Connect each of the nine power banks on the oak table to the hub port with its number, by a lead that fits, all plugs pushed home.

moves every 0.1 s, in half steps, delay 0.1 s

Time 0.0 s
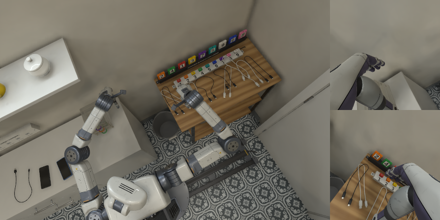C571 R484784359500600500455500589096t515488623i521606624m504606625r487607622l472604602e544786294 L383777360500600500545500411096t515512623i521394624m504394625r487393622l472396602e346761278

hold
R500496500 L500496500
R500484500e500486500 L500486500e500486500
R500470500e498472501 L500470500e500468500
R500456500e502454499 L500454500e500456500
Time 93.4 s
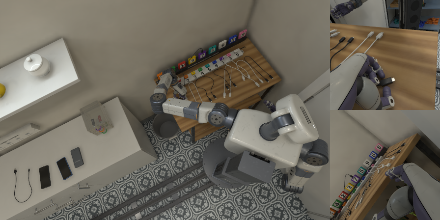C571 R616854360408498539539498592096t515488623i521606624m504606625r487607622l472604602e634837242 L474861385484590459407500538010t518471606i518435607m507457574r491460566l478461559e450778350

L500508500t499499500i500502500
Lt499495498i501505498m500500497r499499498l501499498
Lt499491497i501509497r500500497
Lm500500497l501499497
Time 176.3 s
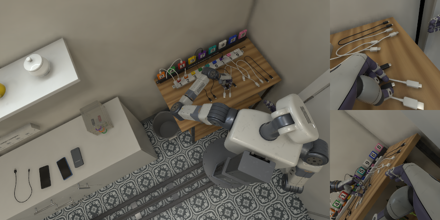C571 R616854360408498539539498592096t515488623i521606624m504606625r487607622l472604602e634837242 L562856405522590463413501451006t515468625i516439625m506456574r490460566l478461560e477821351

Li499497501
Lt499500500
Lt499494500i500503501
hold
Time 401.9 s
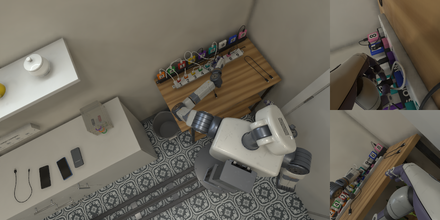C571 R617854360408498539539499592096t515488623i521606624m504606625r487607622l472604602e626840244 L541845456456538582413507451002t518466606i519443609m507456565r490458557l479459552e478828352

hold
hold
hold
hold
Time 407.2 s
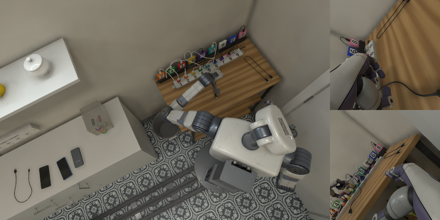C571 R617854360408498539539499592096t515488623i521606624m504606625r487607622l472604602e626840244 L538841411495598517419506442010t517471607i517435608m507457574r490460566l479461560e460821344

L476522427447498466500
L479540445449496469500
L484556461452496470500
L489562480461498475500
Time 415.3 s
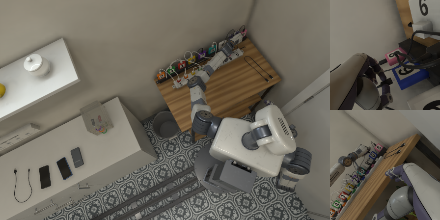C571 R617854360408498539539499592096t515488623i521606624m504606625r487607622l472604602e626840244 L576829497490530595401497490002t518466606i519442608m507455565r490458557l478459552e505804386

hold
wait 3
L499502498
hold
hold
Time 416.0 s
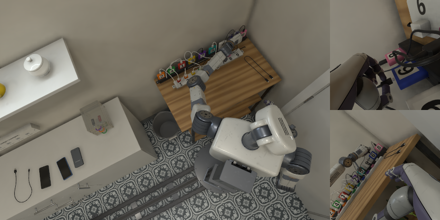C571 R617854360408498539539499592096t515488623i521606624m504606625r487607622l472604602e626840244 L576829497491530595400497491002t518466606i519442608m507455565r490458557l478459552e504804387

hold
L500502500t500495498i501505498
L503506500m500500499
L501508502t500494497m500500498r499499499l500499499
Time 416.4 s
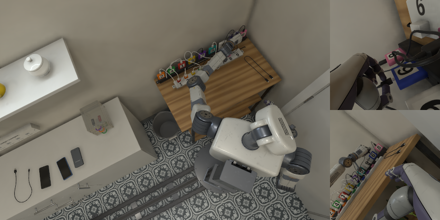C571 R617854360408498539539499592096t515488623i521606624m504606625r487607622l472604602e626840244 L575829497491530595400497491002t518466606i519442608m507455565r490458557l478459552e504804387

L500510500
L500508500
Lt501493497i501507496
Lt502492496i501508495
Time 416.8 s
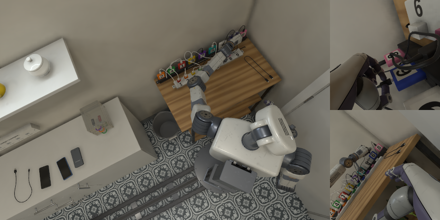C571 R617854360408498539539498592096t515488623i521606624m504606625r487607622l472604602e626839244 L576830497491530595400497491002t516466606i519442608m507455563r489457556l478458551e505804386

Lt502491496i501509495
Lt503489495i502510494
hold
Lt503486493i503512493
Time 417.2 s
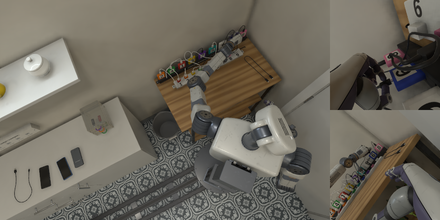C571 R617854360408498539539498592096t515488623i521606624m504606625r487607622l472604602e626840244 L576830497491530595400497491002t517466607i518443608m507455563r489457556l478458551e505804386

Lt502486492i502513492
L498504501
L496506501t503486492
Lt504490495i499511494m500500499r500500499
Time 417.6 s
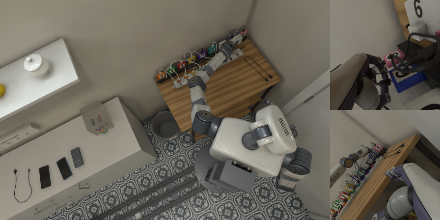C571 R617854360408498539539499592096t515488623i521606624m504606625r487607622l472604602e626840244 L576831497491530595400497491000t515464606i523443608m507455563r489457556l478458551e505804386

L500504500t503494497i500507496
hold
L500504500t503493496
Lt504491495i502509495
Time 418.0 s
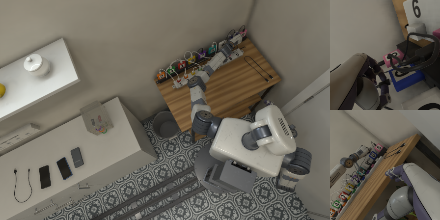C571 R617854360408498539539498592096t515488623i521606624m504606625r487607622l472604602e626840244 L576831497491530595400497492001t515465606i518442608m507455562r490457556l478458551e505804386

Lt503489495i502510494
Lt503488494i502511493
Lt503486493i502512492
Lt504483490i503516490
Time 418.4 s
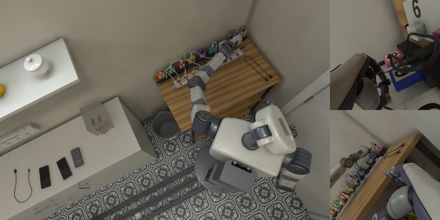C571 R617854360408498539539498592096t515488623i521606624m504606625r487607622l472604602e626840244 L576831497491530595400497492001t515465606i518443608m507455562r490457556l478458551e505804386

hold
L498506501t504483490i503516489
L498510501
L497514500
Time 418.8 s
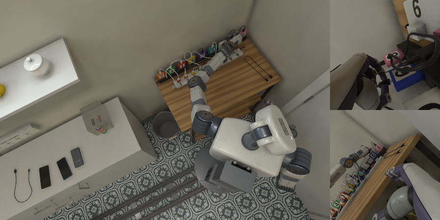C571 R617854360408498539539498592096t515488623i521606624m504606625r487607622l472604602e626840244 L576831497491530595400497492001t515465606i520442608m507455562r490457556l478458551e505804386

L497518500
L496518501
L496518501
hold
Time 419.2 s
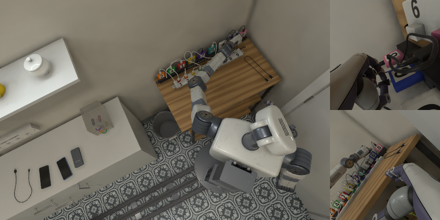C571 R617854360408498539539498592096t515488623i521606624m504606625r487607622l472604602e626839244 L576831497491529595400498492001t514464606i519442608m507455562r490457556l478458551e506804386

hold
hold
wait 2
Lt507483490
hold
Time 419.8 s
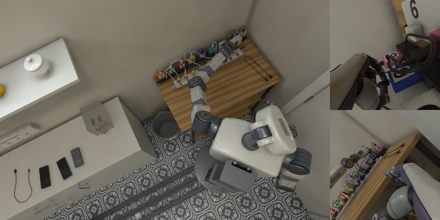C571 R617854360408498539539498592096t515488623i521606624m504606625r487607622l472604602e626840244 L576832497491529595400498492000t513464606i519442608m507455562r490457556l478458551e506805386

hold
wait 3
L496516501
L496520501
L493524501
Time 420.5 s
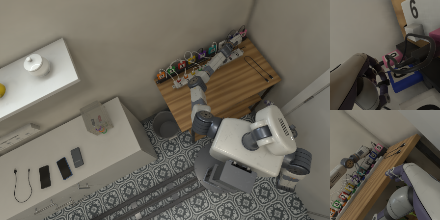C571 R617854360408498539539498592096t515488623i521606624m504606625r487607622l472604602e626840244 L576832497491529595400498492000t514464606i519442608m507455562r490457556l478458551e506805386

L493528501
hold
L494526502497498503500
hold
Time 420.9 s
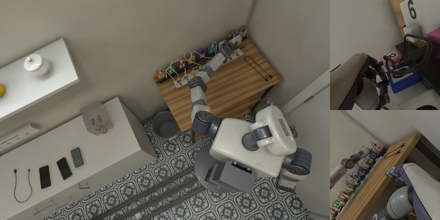C571 R617854360408498539539498592096t515488623i521606624m504606625r487607622l472604602e626839244 L576832497492529595400498492000t513464606i519442608m507455562r490457556l478458551e506805386

hold
L496516501t507487493i502513492
L496510501t502495498i500505498
L498504501t500501500i501499500
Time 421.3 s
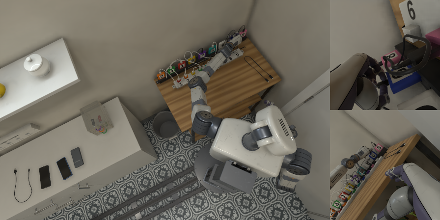C571 R617854360408498539539498592096t515488623i521606624m504606625r487607622l472604602e626840244 L576833497491529595400497491001t513464606i518442608m507455562r490457556l478458551e506805386

L501498502t500503501i501497500
L501492502497492500500t500506501i500495500
L503488503495486497500t502507501i499493499m500501505r500502504l501502503
L503488500493482495500t504504500i499496499m500501506r500501504l500501503
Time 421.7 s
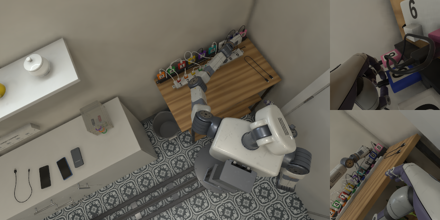C571 R617854360408498539539499592096t515488623i521606624m504606625r487607622l472604602e626840244 L575832497488531594401497488007t513468607i519438609m507455562r490457556l478458551e506805386

L501488502493480495500t504501500m500500506r500502507l501502505
L500488500492480496500m500500506l500501503
L501488502492480496500m500500506r500500504l500500502
L500490500493480498500r500500502l501501503
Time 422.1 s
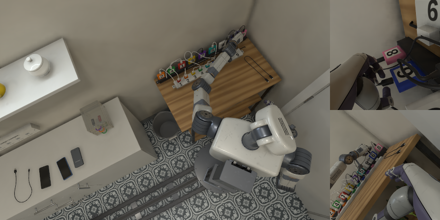C571 R617854360408498539539498592096t515488623i521606624m504606625r487607622l472604602e626840244 L576830497478536591403499477010t517471607i518435608m507456569r490459562l478460556e512808384

L501488502495480497500r500500502
L501488502493478495500r500500502l501501503
L501488502492480496500r500500502
L501490502492480496500
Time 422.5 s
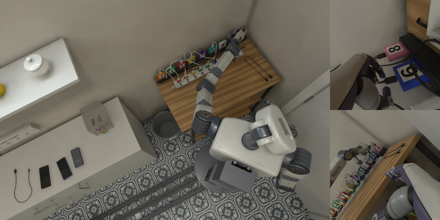C571 R617854360408498539539499592096t515488623i521606624m504606625r487607622l472604602e626840244 L575828497466542584407500462010t517471607i518435608m507456574r490459565l479461559e519809383

L500490503493482498500
hold
hold
hold
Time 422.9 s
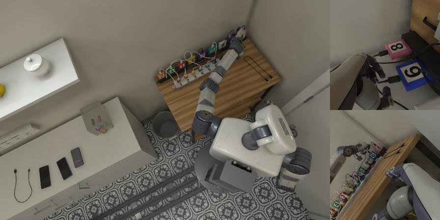C571 R617854360408498539539499592096t515488623i521606624m504606625r487607622l472604602e626840244 L575827497459545579411500454010t517471607i518435608m507456574r490459566l479461559e524807383

hold
L503500500t501495499i500505500
L504500502
Lt500496500i500505500
L503500500t500498500i501505500
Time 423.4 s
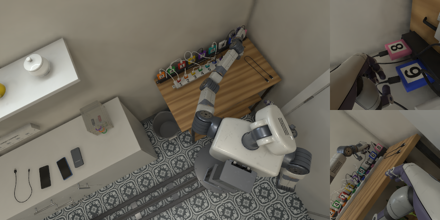C571 R617854360408498539539499592096t515488623i521606624m504606625r487607622l472604602e626840244 L575827497459545579411500454004t518467606i518439608m507456574r490459566l479461559e525807383

Li501505500
L500502500t500503500i501505500
L498504501t500504500i500505500
L497508500i500505500
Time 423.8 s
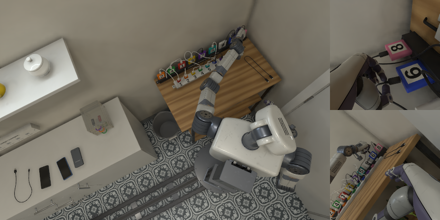C571 R617854360408498539539499592096t515488623i521606624m504606625r487607622l472604602e626840244 L576827497459545579411500454001t518467606i519445608m507456574r490459566l479461559e525807383

L497510500t500495498i500503498r500500499
L496512498t501487495i502508494m500500497r500500497l500499498
L494514499t503480491i504514489l501500497
L493518498t504481490i504517487m500500497r500500497l501499497
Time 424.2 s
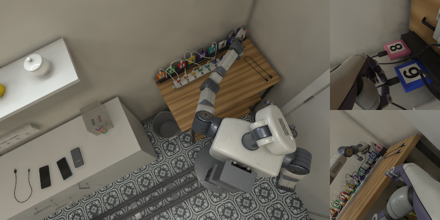C571 R617854360408498539539498592096t515488623i521606624m504606625r487607622l472604602e626839244 L575827497459545579411500454000t516465605i520446608m507456572r490459565l478461558e525807383

L492522499t504482490i503518487m500500497r500500497l501499497
L490524498t505482490m500500497
L489528499m500500497r500500497l500500498
L489532499t505482489m500500497r500500497l500500498
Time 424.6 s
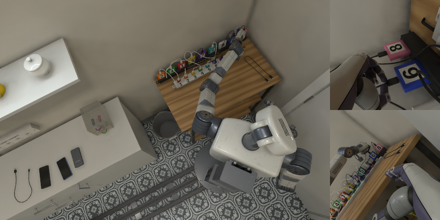C571 R617854360408498539539498592096t515488623i521606624m504606625r487607622l472604602e626839244 L575828497459545580411501454000t515464605i519445609m507456568r490459561l479460555e524808383

hold
Lt505482489i504519486m500500497r500499497l500499498
hold
hold
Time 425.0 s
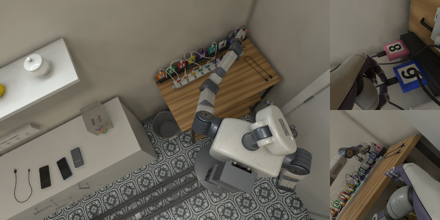C571 R617854360408498539539498592096t515488623i521606624m504606625r487607622l472604602e626839244 L575828497460545580411501454000t513463605i519445609m507456565r490459558l478459553e524808383

L493520501t506484491i504518487
L496514501t505493497i502508493m500500503r500500502l501501502
L498506501t504504501i499495497m499500506r500501507l500501503
L500502500t504508502i499491499r500501505l501502507
L500500500t504510502i498490499m500500506l500501505
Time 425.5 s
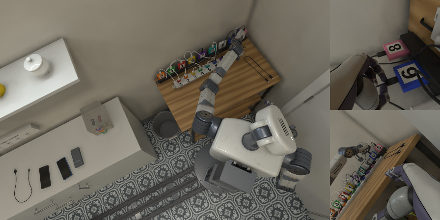C571 R617854360408498539539498592096t515488623i521606624m504606625r487607622l472604602e626840244 L575828497459545579411500454000t514463604i519444608m507456567r490459560l479460554e524808383

L503498497497500500500t504509502i499493501m500500505r500500502
L510484484491498495500t501503500i500498500r500500502l500500502
L519474466481498487500t500499500r500500502
L530468442471504477500r500500502
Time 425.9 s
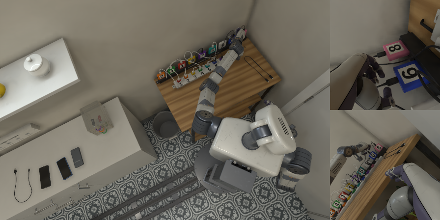C571 R617854360408498539539499592096t515488623i521606624m504606625r487607622l472604602e626840244 L575828496459548578412500453012t518473607i517434608m506456574r490460564l478461559e524807383

L540470426463514471500t499499500
L550486413461528468500
L558506406461540465500
L561522404461546465500e481530480
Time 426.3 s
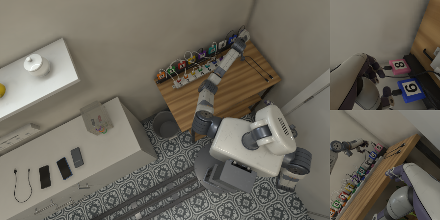C571 R617854360408498539539499592096t515488623i521606624m504606625r487607622l472604602e626839244 L584823482475570567408506461010t518471606i518435607m506456574r490460566l479461560e522810382

L561526404461546465500
L565528406460540473500
L568530406456530481500
L572528408453512490500e520496499
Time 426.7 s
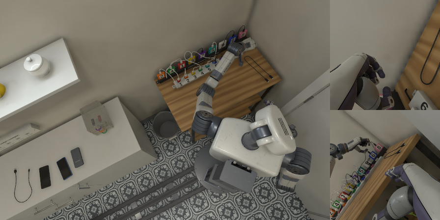C571 R617854360408498539539498592096t515488623i521606624m504606625r487607622l472604602e626840244 L597828462510587549403520485010t517471606i518435607m506456574r490460566l479461560e519815378

L573530407449494495500e515490506
L572530408446476500500e513484510
L570532409443464503500e519484510
L569538410443456503500e533496496
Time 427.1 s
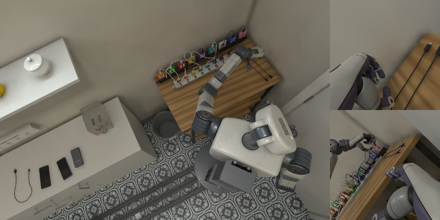C571 R617854360408498539539499592096t515488623i521606624m504606625r487607622l472604602e626840244 L611835443515597518404519478010t517471606i518435607m506456574r490460566l479461560e523814378

L564546417442456498500e544514477
L552562431444462491500
L536574452447472486500
L518574475459484484500
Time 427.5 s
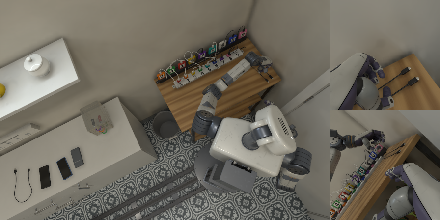C571 R617854360408498539539498592096t515488623i521606624m504606625r487607622l472604602e626840244 L624843425515598484415504448010t517471606i518435607m506456574r490460566l479461560e530815375

L506560492472492484500
L500536500
hold
L500500500500500500500
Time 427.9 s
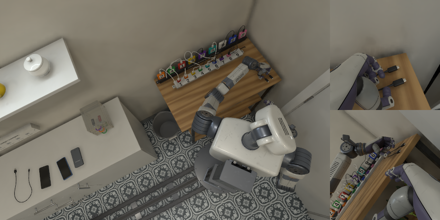C571 R617854360408498539539499592096t515488623i521606624m504606625r487607622l472604602e626840244 L626855421526590465419500441010t517471606i518435607m506456574r490460566l479461560e532819371

hold
hold
L512508483
L522518467
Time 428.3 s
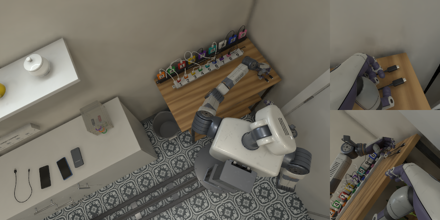C571 R617854360408498539539499592096t515488623i521606624m504606625r487607622l472604602e626840244 L626855421526590465419500441010t517471606i518435607m506456574r490460566l479461560e532819371

L518522462500502500500
L504520476
L494518489
L491520495
